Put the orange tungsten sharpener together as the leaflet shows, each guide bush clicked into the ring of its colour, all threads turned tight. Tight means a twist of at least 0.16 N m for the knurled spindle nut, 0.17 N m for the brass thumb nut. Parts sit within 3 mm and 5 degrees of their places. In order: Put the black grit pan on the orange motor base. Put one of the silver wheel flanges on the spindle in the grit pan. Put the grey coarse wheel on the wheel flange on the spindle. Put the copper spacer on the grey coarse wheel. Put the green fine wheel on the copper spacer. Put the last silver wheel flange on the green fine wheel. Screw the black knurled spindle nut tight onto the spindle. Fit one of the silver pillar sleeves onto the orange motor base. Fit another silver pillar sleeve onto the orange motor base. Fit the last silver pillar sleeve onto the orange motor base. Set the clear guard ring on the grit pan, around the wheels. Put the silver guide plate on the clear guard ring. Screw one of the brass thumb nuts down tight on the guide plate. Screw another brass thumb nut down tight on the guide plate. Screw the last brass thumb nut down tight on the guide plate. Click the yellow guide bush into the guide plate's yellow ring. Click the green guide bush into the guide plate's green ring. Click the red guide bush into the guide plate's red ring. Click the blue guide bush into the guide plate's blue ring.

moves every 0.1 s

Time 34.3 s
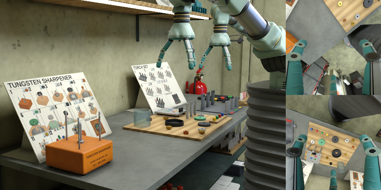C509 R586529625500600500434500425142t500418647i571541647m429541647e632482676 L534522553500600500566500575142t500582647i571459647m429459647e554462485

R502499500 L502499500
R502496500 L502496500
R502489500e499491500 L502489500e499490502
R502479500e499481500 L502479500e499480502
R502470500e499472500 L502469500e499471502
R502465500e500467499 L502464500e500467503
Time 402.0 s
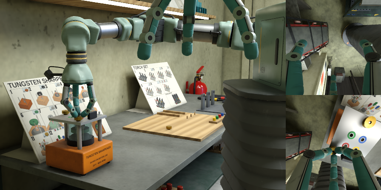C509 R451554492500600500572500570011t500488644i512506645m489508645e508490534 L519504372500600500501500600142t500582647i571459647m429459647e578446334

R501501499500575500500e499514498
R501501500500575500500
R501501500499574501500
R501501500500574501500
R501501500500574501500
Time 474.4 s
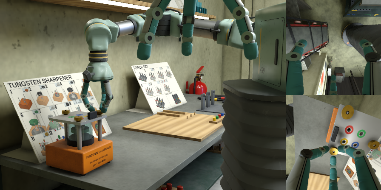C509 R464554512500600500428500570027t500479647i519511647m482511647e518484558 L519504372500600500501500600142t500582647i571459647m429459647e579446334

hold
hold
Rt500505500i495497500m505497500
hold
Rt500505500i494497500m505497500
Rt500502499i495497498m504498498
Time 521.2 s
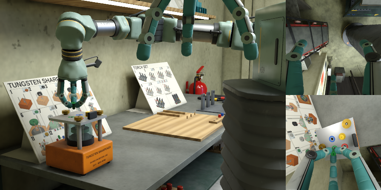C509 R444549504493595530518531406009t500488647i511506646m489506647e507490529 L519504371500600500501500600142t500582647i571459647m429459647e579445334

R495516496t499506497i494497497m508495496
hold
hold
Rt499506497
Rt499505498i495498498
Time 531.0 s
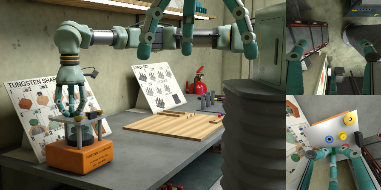C509 R443556506500600500518500402012t500486647i513507647m487507647e508498536 L519504372500600500501500600142t500582647i571459647m429459647e579445334

Rt500500499i496498500m505498500
Rt500503498i497499498m503499498
Rt500506497i494496496m507496496
Rt500508497i493496496m507496495
hold
R502497501
R502496501t500506497
R502495501
hold
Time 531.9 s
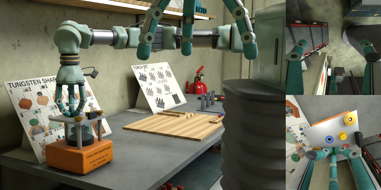C509 R443556506500600500518500402009t500488647i511506647m488507647e508498536 L519504372500600500501500600142t500582647i571459647m429459647e579446334

hold
R503495501500500500500
hold
hold
R502496500
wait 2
Rt500504498i495497497m505496497
Rt500502499i498499499m502499499
Rt500499500i501501500m499501500
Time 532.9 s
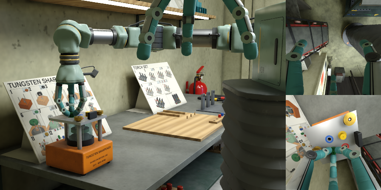C509 R443555506500600500518500402011t500487647i512506647m488507647e508497535 L519504372500600500501500600142t500582647i571459647m429459647e579446334

Rt500498500i502501500m498502500
Rt500497500i503502500m497502500
Rt500496500i504502500m496502500
R502500502i503502500m498501500
Ri501501500
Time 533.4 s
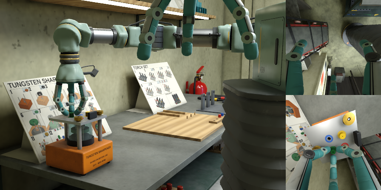C509 R443555506500600500518500402020t500482647i516509647m484509647e508497535 L519504371500600500501500600142t500582647i571459647m429459647e579445334

R502498502t500499499
R504488503
R508478507t500498500i501501500m499501500
R517476515t500499500
R527482526
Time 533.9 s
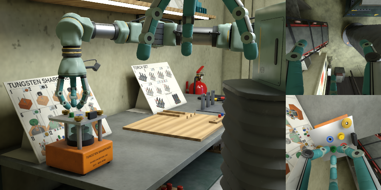C509 R446549508500600500518500402022t500481647i516509647m484510647e509494538 L519504371500600500501500600142t500582647i571459647m429459647e579445334

R539493537
R547501546
R553506551
R555508553
R555508552
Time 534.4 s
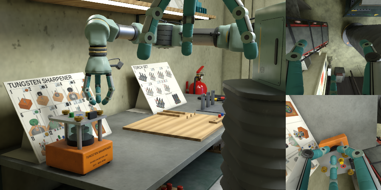C509 R464550527499600500518500402022t500481647i517510647m483510647e521495565 L519504372500600500501500600142t500582647i571459647m429459647e579446334

R554508552
R554508552
R554508552500501499500
R554508552
R554508552
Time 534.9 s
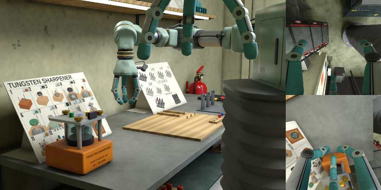C509 R486554548499600500517500402022t500481647i517510647m483510647e541498587 L519504372500600500501500600142t500582647i571459647m429459647e579446334

R554508552
R555508552
R555508551
R554508551
R554508551
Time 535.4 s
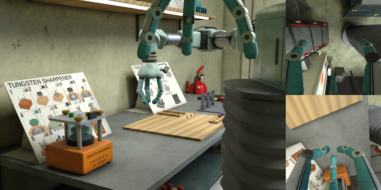C509 R508558569500600500517500402022t500481647i517510647m483510647e567499601 L519504372500600500501500600142t500582647i571459647m429459647e578445334

R554508551
R554508551
R554508551
R554507552500501500500
R554507551
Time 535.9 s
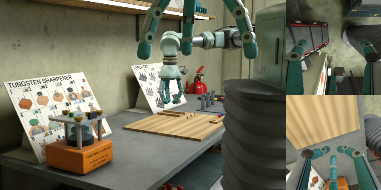C509 R529562590500600500517500401022t500481647i517510647m483510647e595498606 L519504372500600500501500600142t500582647i571459647m429459647e578445334

R554507551
R554508551
R554508551e551496492
R554507551
R554507551
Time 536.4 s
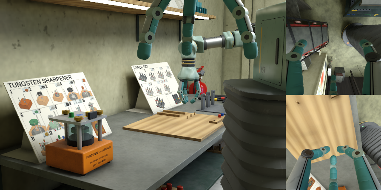C509 R551565611500600499517499401022t500481647i517510647m483510647e618496604 L519504372500600500501500600142t500582647i571459647m429459647e578445334

R554507551
R554508551
R554508551e528499490
R554508551501501500500
R554507551
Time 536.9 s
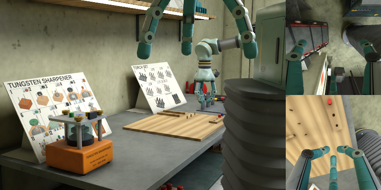C509 R570569630500600499516499401022t500481647i517510647m483510647e632495599 L519504372500600500501500600142t500582647i571459647m429459647e578445334

R554508551
R553508550
R550509547e502505499
R544511540e498510502
R532517529
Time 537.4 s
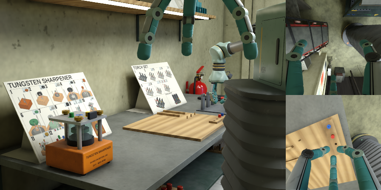C509 R592574651500600499516500401022t500481647i517510647m483510647e635496598 L519504372500600500501500600142t500582647i571459647m429459647e578445334

R519520517
R509516508
hold
hold
R501499499
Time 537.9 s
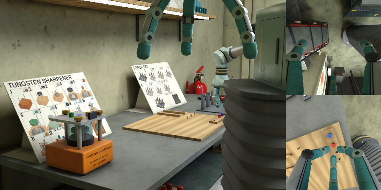C509 R596579655500600500516500401022t500481647i517510647m483510647e633499599 L519504372500600500501500600142t500582647i571459647m429459647e578445334

hold
hold
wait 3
R500498498
R499498497
hold
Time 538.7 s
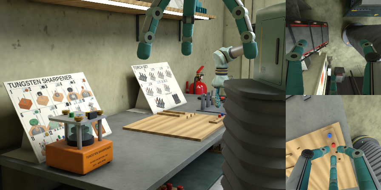C509 R595579655500600500516500401022t500481647i517510647m483510647e633499599 L519504372500600500501500600142t500582647i571459647m429459647e578445334

R500498497
hold
hold
hold
R501508499
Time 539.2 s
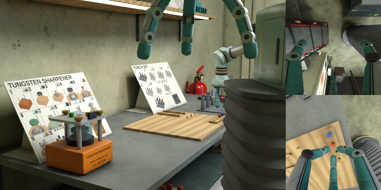C509 R595579654500600500516500401022t500481647i517510647m483510647e633499599 L519504372500600500501500600142t500582647i571459647m429459647e578445334

R501518499
R501527499
R501530499
R501526499
R501519499
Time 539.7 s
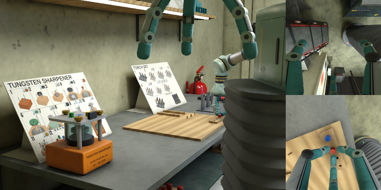C509 R595590654500600500516500401022t500481647i517510647m483510647e631503600 L519504372500600500501500600142t500582647i571459647m429459647e578445334

hold
R501503499
hold
hold
hold
Rt500504500i496498500m504498500
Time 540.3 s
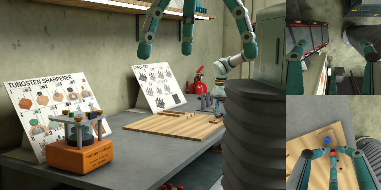C509 R595591654500600500516500401022t500481647i517510647m483510647e630505600 L519504372500600500501500600142t500582647i571459647m429459647e578445334

Rt500505500i495497500m504497500
Rt500505500m504497500
Rt500505500i495497500m505497500
Rt500505500i495497500m505497500
Rt500500499i495497500m501500500
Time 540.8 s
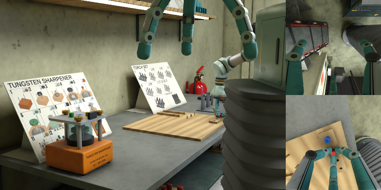C509 R595591654500600500516500401011t500487647i511506648m488507648e630504600 L519504372500600500501500600142t500582647i571459647m429459647e578445334

Rt500503498i495498497m505497497
Rt500507496i492496494m509495494
Rt500507497i493496495
R501493499t500505498i495497497m506496497
R501488499m506496497
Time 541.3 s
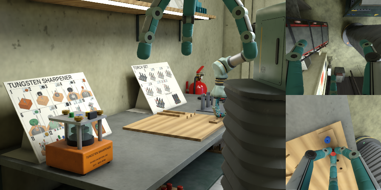C509 R595591654500600500516500401009t500487646i511506646m488507647e630504600 L519504372500600500501500600142t500582647i571459647m429459647e578445334

R501484499i494498497e504497499
R501484499
R501488499
Ri494497497m507496496
Rt500505498
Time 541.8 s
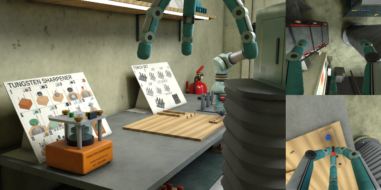C509 R595586654500600500516500401009t500487646i510506646m488507647e632503599 L519504372500600500501500600142t500582647i571459647m429459647e578445334

hold
Rm508495496
Ri493497497
R498495496500499500500
R494489491500498500500t500506497i493497496
R484485481501495500500
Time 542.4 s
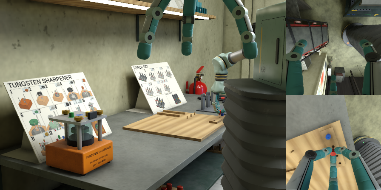C509 R594586653500600500516500401009t500487646i510506646m488507647e632502599 L519504372500600500501500600142t500582647i571459647m429459647e578445334

R472483468502491499500
R461484456503487499500i493496496m509494495
R455484449503485499500e502489499
R453484447503485499500e497491501
R452484446503484500500e493496503
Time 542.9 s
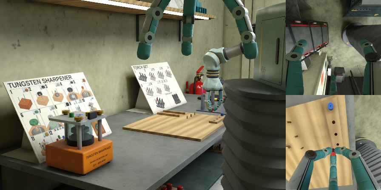C509 R580580638501600504532503405009t500488646i510506646m488507647e634497598 L519504372500600500501500600142t500582647i571459647m429459647e578445334

R452484446503484499500
R452485446503484500500
R452485446502484499500
R453485446502484499500
R452484446502484499500
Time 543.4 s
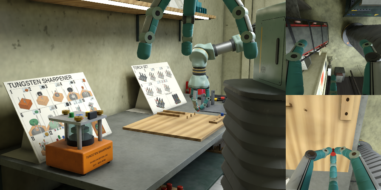C509 R560574616501600508553507415009t500488646i510506646m488507647e626495601 L519504372500600500501500600142t500582647i571459647m429459647e578445334

R453484446503485499500
R452484446503485500500
R453484446503484499500
R452484446503484499500
R453485446503484499500
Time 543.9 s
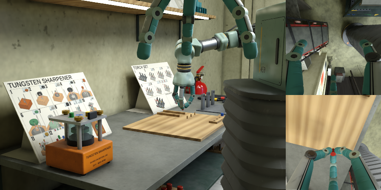C509 R542568597500599513568509428009t500488646i510506646m488507647e607496606 L519504372500600500501500600142t500582647i571459647m429459647e578445334

R453485446503484499500
R453485447503484499500
R452484446503484500500e426510492
R452484447503484500500i492497497e425505487
R452484446503484500500
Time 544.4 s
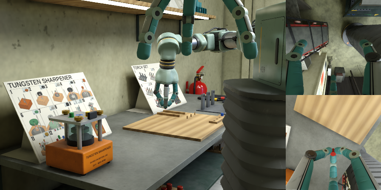C509 R520562573498598517584511447009t500488646i510506646m488507647e579501604 L519504372500600500501500600142t500582647i571459647m429459647e578445334

R453484447503484499500
R453484446503484499500
R453484447503485499500
R453484447503485499500
R453484447503485500500
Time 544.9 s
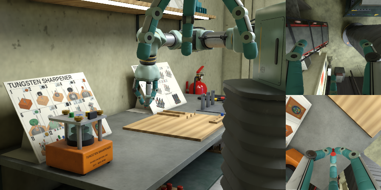C509 R500556552495598521594512467009t500488646i510506647m488506647e549499593 L519504372500600500501500600142t500582647i571459647m429459647e578445334

R453484447503484500500
R453484447503484500500
R453484447503484499500
R453484447503484499500
R453485447503484500500
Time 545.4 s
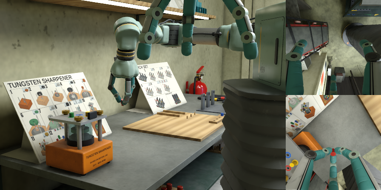C509 R482551533492597523599511487009t500488646i510506647m488506647e527494573 L519504372500600500501500600142t500582647i571459647m429459647e578445334

R453486447503484500500
R453488447503484500500
R453491447504484499500
R455496450504485499500
R460502456504486499500
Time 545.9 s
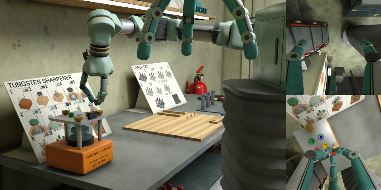C509 R460546509488596526599509512009t500488646i510506647m488506647e512489548 L519504372500600500501500600142t500582647i571459647m429459647e579445334

R470510467503489499500
R482519479
R491520490
hold
hold
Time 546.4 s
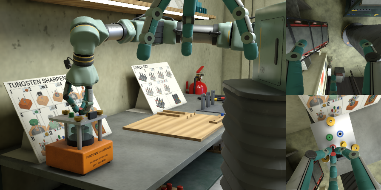C509 R452552499487595528597507522009t500488646i510506647m488506647e508492535 L519504371500600500501500600142t500582647i571459647m429459647e579445334

R501500501
R502499501
hold
hold
hold
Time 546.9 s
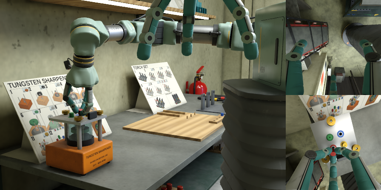C509 R452553499487595528597507522009t500488646i510506647m488506647e508492535 L519504371500600500501500600142t500582647i571459647m429459647e579445334

hold
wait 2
R502499503
hold
R502499503
Rt499506498i493496496m510495495
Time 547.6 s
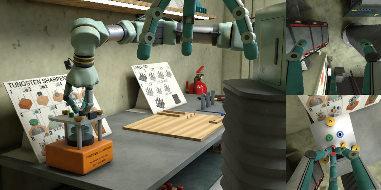C509 R452553500487595528597507522009t500488646i510506647m488506647e508492535 L519504371500600500501500600142t500582647i571459647m429459647e579445334

hold
hold
hold
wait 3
R500501502
R500504502
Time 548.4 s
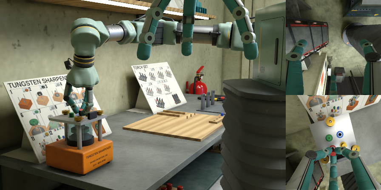C509 R452553500487595528597507522009t500488647i510506647m488507647e508492535 L519504371500600500501500600142t500582647i571459647m429459647e579445334

R500506502
R500506501
R501504501
R501503500
R502501500
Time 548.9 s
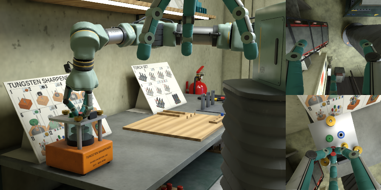C509 R451555500487595528597507522009t500488647i510506647m488507647e508494535 L519504371500600500501500600142t500582647i571459647m429459647e579445334

R502500500499500500500
R501499502494500497500
R500499504488500494500
R499499506483500492500t499505497i494498497m509494495
R499499507482500492500t499504498i495499498m507495496
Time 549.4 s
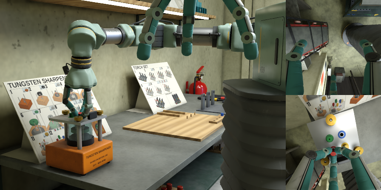C509 R451556500493599516598504521009t500488647i511506647m489507647e508496538 L519504371500600500501500600142t500582647i571459647m429459647e579445334

R499500507483500492500
R500500506486500493500
R500499503490500496500m507495496
R501499502495500498500
hold
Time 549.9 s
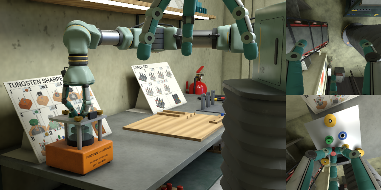C509 R451556501500600500598500521010t500487647i511506647m489507647e509498541 L519504371500600500501500600142t500582647i571459647m429459647e579445334

Ri494498497
Rm508495496
Rt499505498i493497497
Rt500503499i497499499m504497498
Rt500500499i500500501m501500500
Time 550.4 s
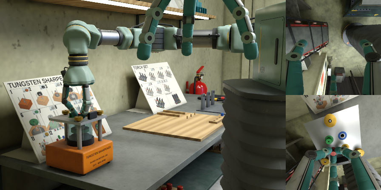C509 R451556501500600500598500521010t500487647i511506647m488507647e509498541 L519504372500600500501500600142t500582647i571459647m429459647e579445334

Rt500498500i501501500m499501500
Rt500497500i502501500m498501500
Rt500496500i503502499m497502499
Ri503502500m497502500
hold
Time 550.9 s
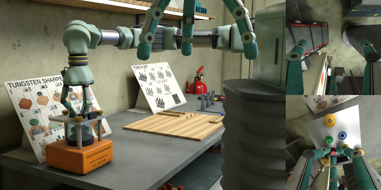C509 R451556501500600500598500521018t500482647i514508647m485509647e509498541 L519504371500600500501500600142t500582647i571459647m429459647e579445334

hold
R501496501i502501500
R501492501
R501488501
R502487501
R502489501
